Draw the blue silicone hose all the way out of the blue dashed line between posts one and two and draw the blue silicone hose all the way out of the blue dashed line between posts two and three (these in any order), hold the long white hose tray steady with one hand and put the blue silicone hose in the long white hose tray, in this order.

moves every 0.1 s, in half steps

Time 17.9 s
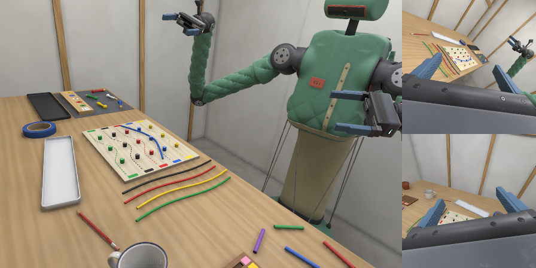C525 R475510506446507416420465549110e509611620 L588545398404507526520457588109e720638398

R504496501500500500460 L502498500500500500460
R499512496506498501460 L485504499503502493460
R493534487517492502460 L461514499506504482460
R485554479528488504460 L434522496508506474460
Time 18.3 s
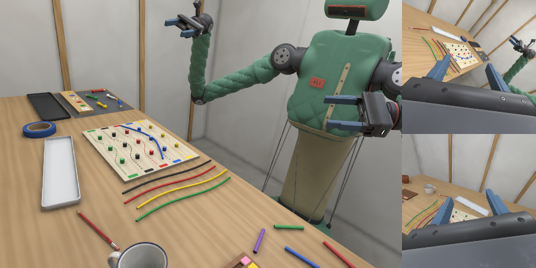C525 R474515504449514415419461543062e510610622 L581548398405515528518452586064e716635395

R483564477532486505460 L415528497511506467460
R483566477534486507471 L407532496511506465463
R483566477536486506500 L405532497509506465500e403456458
R483566479536488506500 L403532495507504468500e398460467
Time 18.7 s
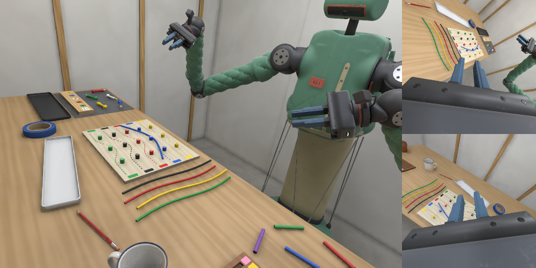C525 R469528499456531416417450525022e509601631 L563554398412533533510444582020e699626385

R485566479536488506500 L401532496505504468500e397458472
R485566479536488506500 L400532494504504470500e396458476
R483564479536488506500 L400532494502502473500e398458484
R485564481536490506500 L402532493501500475500e402460491
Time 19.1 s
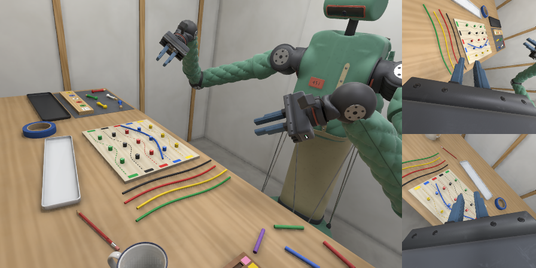C525 R464545494461553425419442501022e506589637 L538563397423552537498440580020e678617380

R486562483537490508500 L402530493499500478500e403460497
R488562484537490508500 L400530492498500480500e402462502
R486560485536492506500 L400530492496498482500e405462507
R488560484536492506500 L399530490493496485500e408464512
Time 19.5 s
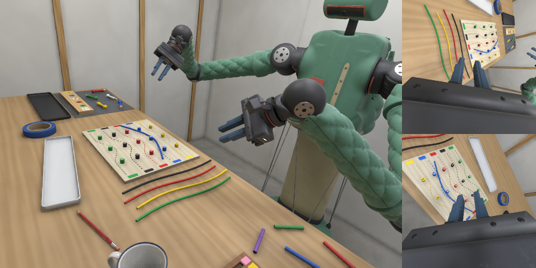C525 R460560490463570440422441479022e500577636 L516570395432564536489443581020e659608380

R488560484538492506500 L397530490491496488500
R490560484538492506500 L399532488492494492500
R492556483537492508500 L399530488490492494500
R494556483536492506500 L401530487489490496500
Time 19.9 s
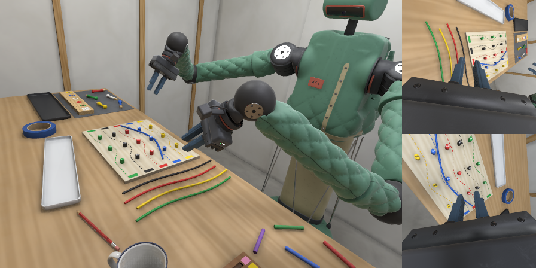C525 R457574487462583459427446458022e495578625 L493578393435571529482449584020e641600383

R495554485536494506500 L399528488487490497500
R499554486536494506500 L400530484487488499500
R501554485536494506500 L400530484486488503500
R505554487538494506500 L398532482485486505500e420474547
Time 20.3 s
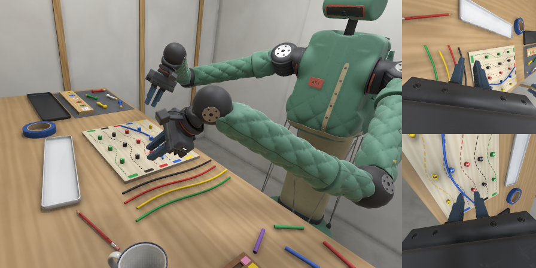C525 R456586483461590481431458441022e491581612 L471585389434573517475457587020e626593389

R511552485538496506500 L395530481483484508500e418474553
R513544487534496505500e484502440 L399534480482482510500
R516536488530496504500e481480453 L400534475482480512500
R513520495521498503500e485480469 L402536473481478515500
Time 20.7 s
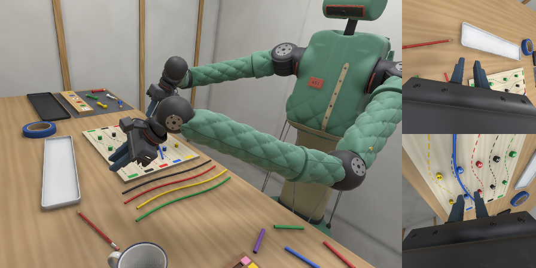C525 R458596480458591502434471431022e487580601 L448593384429570500466466587020e611587399

R508506498 L405536470479476517500
L415536470481476517500
L430532473483478516500
L459522481489486513500e451470546
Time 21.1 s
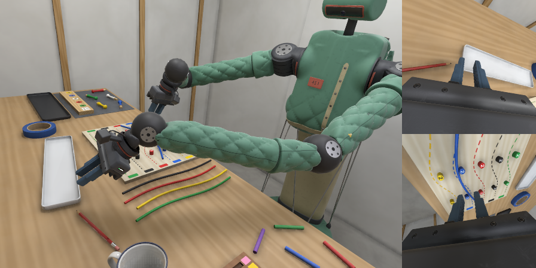C525 R459597480458591504434472430022e486579600 L431601379424562481456472585020e598582410

L486506491e471476525
hold
hold
hold
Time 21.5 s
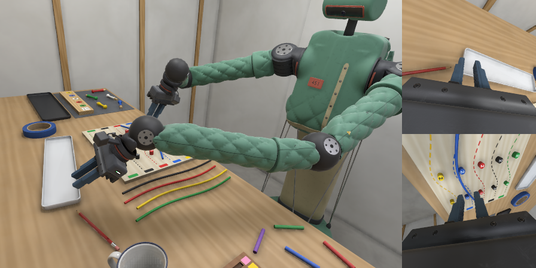C525 R459597480458591504434472430022e486579600 L429602377422559478455472585020e597580411

L503496503500498500500
hold
R504494501
hold
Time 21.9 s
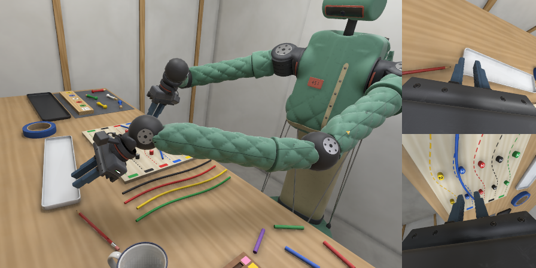C525 R459597481458591504434472430022e486579600 L429602378423559478454473585020e597580411

L504496501
hold
hold
R500516502507500496500e495492489
R497538505517502492500e491484479
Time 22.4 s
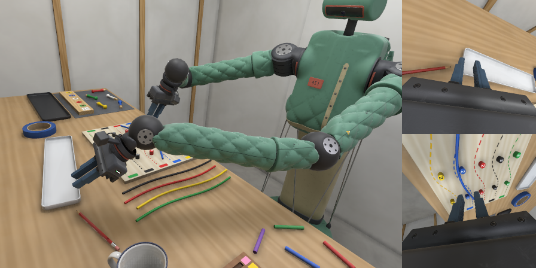C525 R459598481459591506434475430022e486578600 L429602378423559478454472585020e597580411

R495550505523502491500e487476470
R497554505525502492500e486476466
R497554505519502494500e488478476
R498548502509502496500e496498482
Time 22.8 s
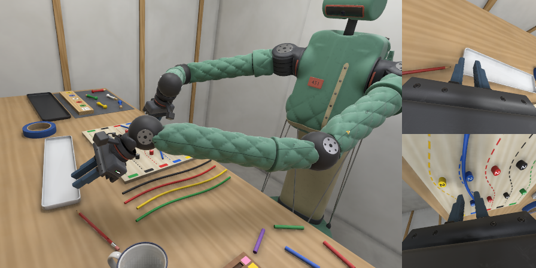C525 R457610482465591521431490428022e483572596 L429602378423559478454472585020e597580411

R499536504e502512489 L506494501
R502526502
R502512502 L504496501
hold
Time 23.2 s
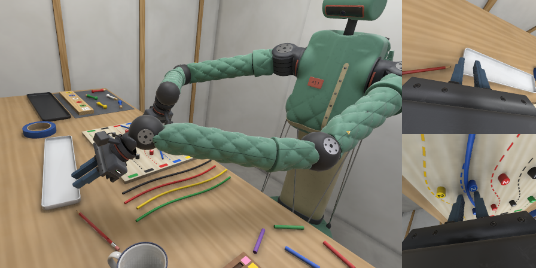C525 R457617482466591523431492428022e484573596 L429602378423559478454472585020e597580411

R502496500
hold
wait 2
R504494499
hold
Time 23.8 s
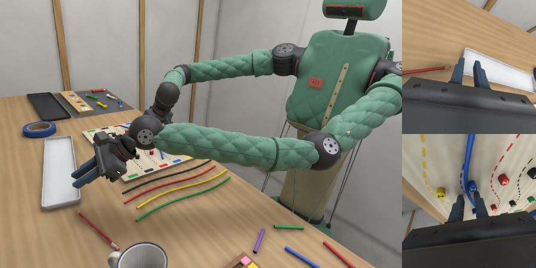C525 R457617482466591522431492428022e484573596 L429602378423559478454472585020e597580411

hold
hold
R504496499500500500478
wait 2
R502496502
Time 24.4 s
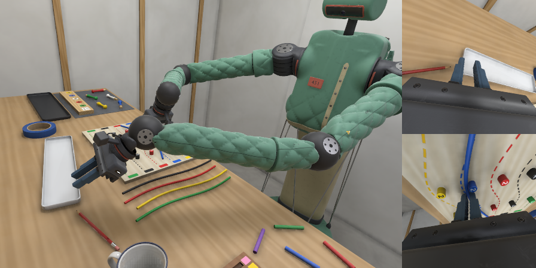C525 R457617482466591522431492428005e484573595 L429602378423559478454472585020e597580411

hold
hold
R502488500
R502472500
R504450499e492478490
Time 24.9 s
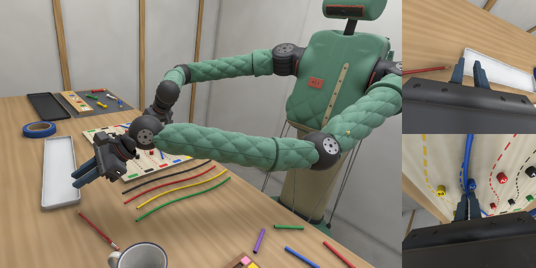C525 R457614482466591522431492428005e483572595 L429602378423559478454472585020e597580411

R504432499498502502500e486452493
R502416500495506503500e485434495 L500506498
R500406500491512504500e488442492 L488530494
R498406498489514505500e490446492 L482548494
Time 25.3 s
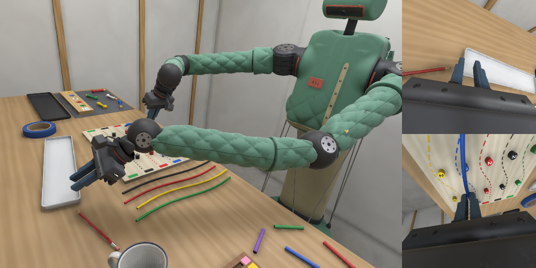C525 R457598482465591520428487432005e481560596 L427605377423559478454472585020e595579414

R497412495487514505500e492450490 L487552497500502500500
R496418493489514505500e492450492 L496544499
R499432494491512504500e494460491 L504532499
R499452496495508503500 L506518501
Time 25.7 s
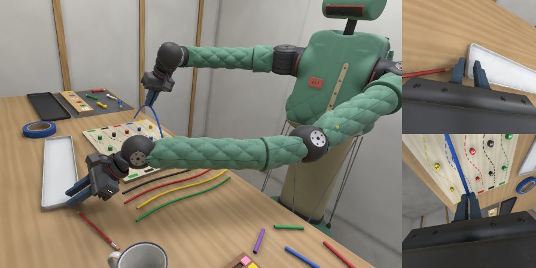C525 R456583481463592517423480440005e479548596 L424615376423560479455472585020e591579419

R502478498
hold
hold
hold
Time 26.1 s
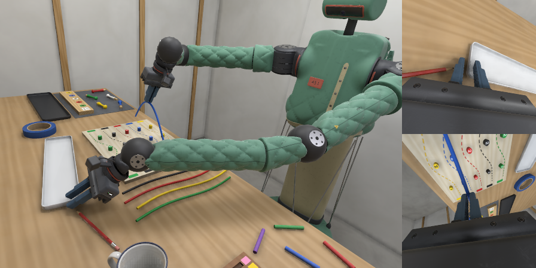C525 R455579480463592516421479442005e479547596 L424617376423560479455472585020e591579420

R502496502 L509494502
hold
hold
hold
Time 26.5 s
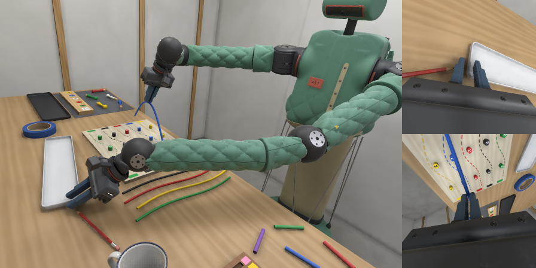C525 R455579480463591516421479442005e479547596 L424617376423560478455472585020e591579420

R492494490498502502506 L507494503500500502496
R480490476497502503500
R467488464496504501500
R457486454497504503500 L507494503500500500496
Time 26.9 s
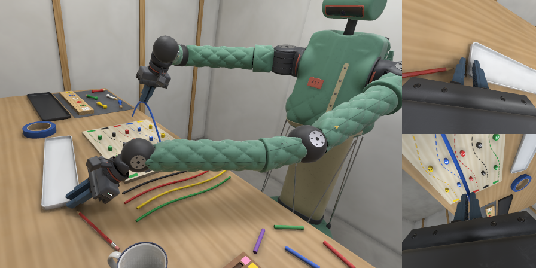C525 R450578476463592515421477444006e478548592 L424617376422559479455472585016e591579420

R446486442495506503500
R438488434493506504500 L509494504500500500497
R431492431493506504500
R428492428493508506500 L509492502498500500497
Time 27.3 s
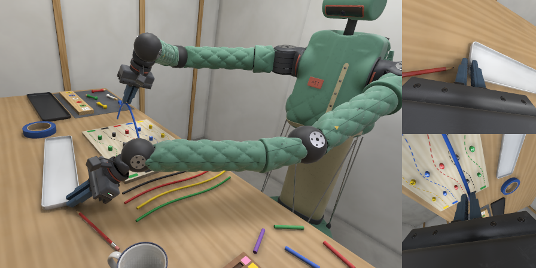C525 R437577463462592514418474449006e477548579 L424618376422559478455472585008e591579419

R428494426493508506500 L507492503
R430494427493506506500
R428494428493506506500
R428494428493508506500 L507492505502500502497
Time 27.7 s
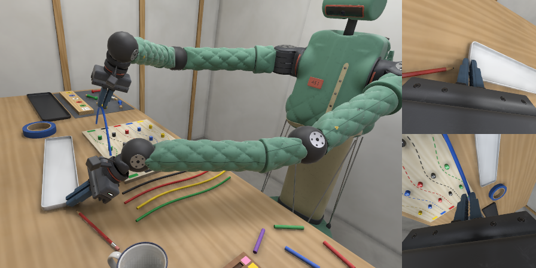C525 R420577447461591512416470455006e477547561 L424618376423559478455473585004e591579419

R431496429493506506500
R428498428495504505500
R431510429497502503500 L509492502500500500506
R436526432
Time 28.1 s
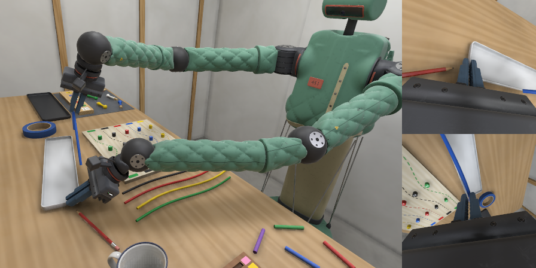C525 R404578432460591511415467459006e479545541 L424618376423559478455473585004e591579419

R449554448
R468576466
R484590485
R495592495 L507492505
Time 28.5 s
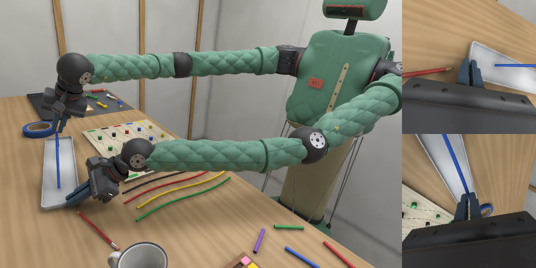C525 R396594424459591510415467459006e483549528 L424618376423559478455473585004e591579419

R502584502
R504574501
R504562501
R504548501
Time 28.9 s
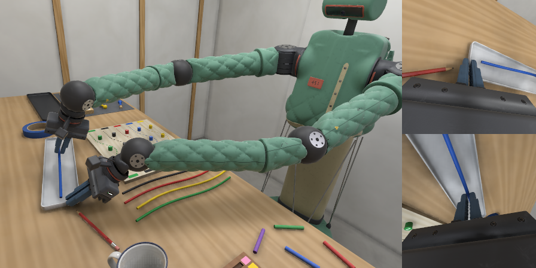C525 R395611424459591510415466459006e484557528 L424617376423559478455473585004e591579419

R504534499 L509492502
R504526501
R504512501
hold
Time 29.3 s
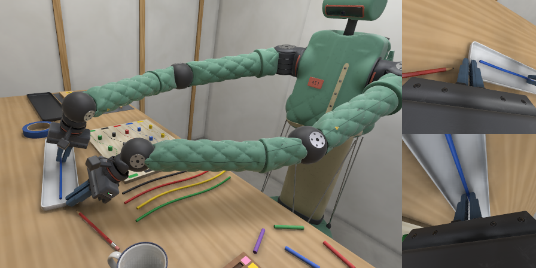C525 R396618424459591510415466459006e485560527 L424617376423559478455473585004e591579419

hold
R504494501500500500511
hold
hold
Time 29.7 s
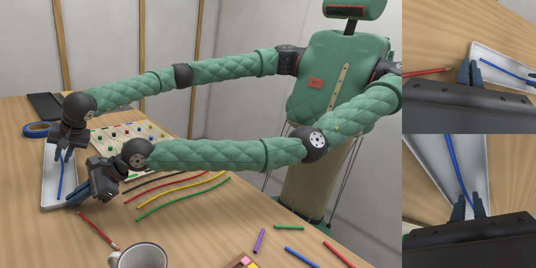C525 R396617424459591510415466459017e485560528 L424617376423559478455473585004e591579419

hold
R504492501
R513478505
R525458511
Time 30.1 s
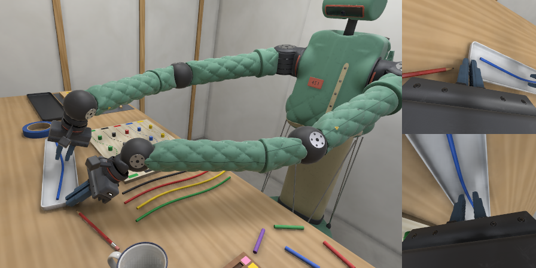C525 R397615424459591510415466459017e484559529 L424617376423559478455473585004e591579419

R535434517 L509492504
R539420520
R539420518
R532438513
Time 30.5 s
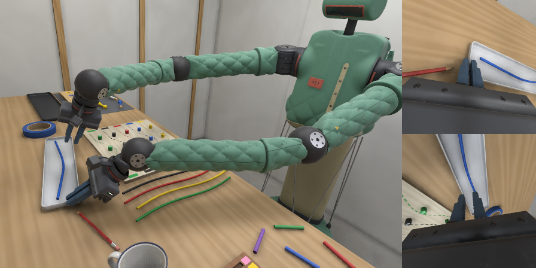C525 R405600428459590510416466459017e481554538 L424617376423559478455473585004e591579419

R518464508
L509494502
hold
R504496499
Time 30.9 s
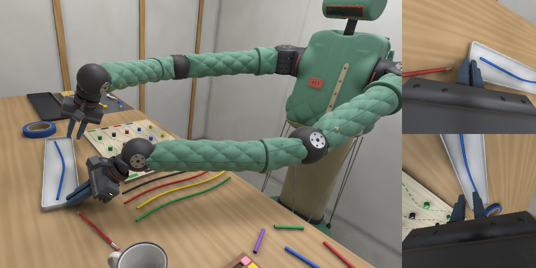C525 R406598428459591510415466459017e480552540 L424618376423559478455473585004e591580419

hold
R504494501
hold
R504494501
L507494503
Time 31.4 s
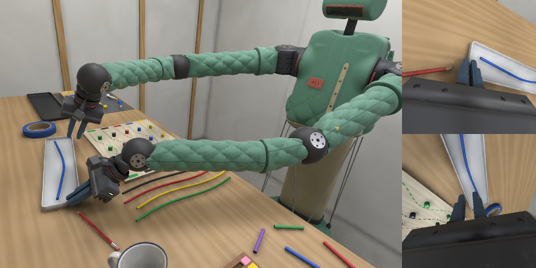C525 R406597429459591510415466459017e480552540 L424617376423559478455473585004e592580419

hold
R504496501
hold
L509492502500500502515
hold
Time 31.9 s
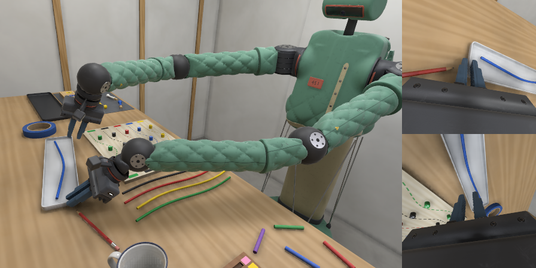C525 R406597429459591510415466459017e480552540 L424617376422559478455473585018e591580419

hold
hold
L507482505
L509458504
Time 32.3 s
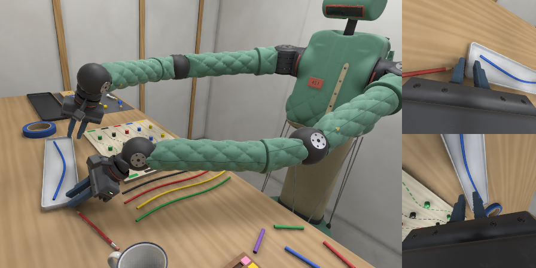C525 R406597429459591510415466459017e480552540 L424616376422559478455473585019e592580419

L520434506
L539422510
L554426512
R504496499 L555438516
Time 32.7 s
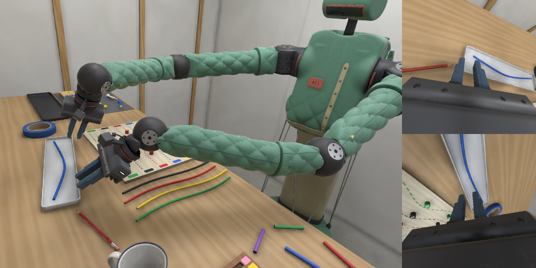C525 R406597429459591510415466459017e480552540 L433601378422559477455473585019e600583409

L540456514
L522478507
R502496502
L502498502
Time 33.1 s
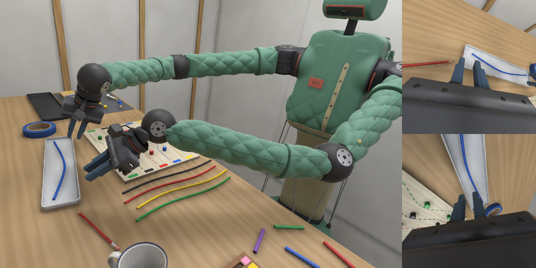C525 R406597429459591510415466459017e480552540 L436597379422559478455473585019e604585404

hold
hold
hold
L506492501
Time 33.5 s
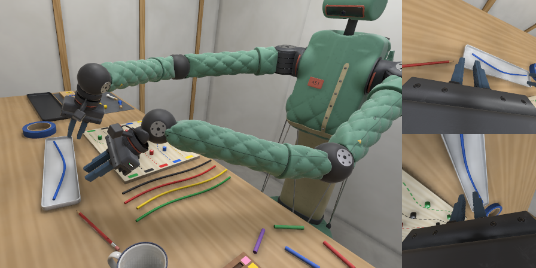C525 R406597428459591510415466459017e480552540 L436597379422559478455473585019e605585404

R502496502 L507492503
hold
L504496501
hold
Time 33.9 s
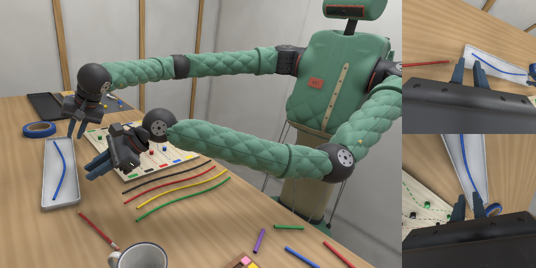C525 R406597429459591510415466459017e480552540 L437597380422559478455473585019e605585404

hold
hold
hold
hold
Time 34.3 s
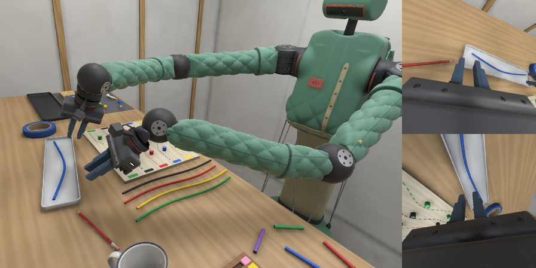C525 R406597429459591510415466459017e480552540 L437597380422559478455473585019e605585404

hold
hold
hold
hold
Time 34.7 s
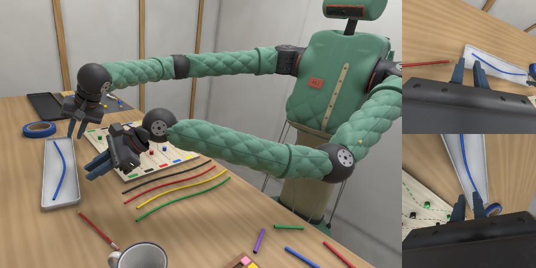C525 R406597429459591510415466459017e480552540 L437597380422559478455473585019e605585404

done
